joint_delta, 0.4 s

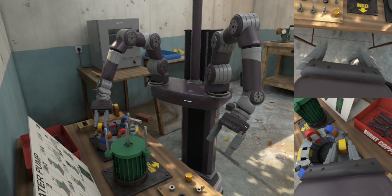R joints 11 19 48 85 -77 -38 -144, 557 -151 91, 60 49 -63, 64 -77 0, 32. L joints 48 9 43 112 87 40 23, 378 333 76, 59 -29 -75, -46 -89 -2, 94. Torso joints 626. Base. Camera 1075 573 532, -72 -61 -35, -63 77 -5

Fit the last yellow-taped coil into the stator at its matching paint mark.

R498488490511488506516517 L501499500501499500500500
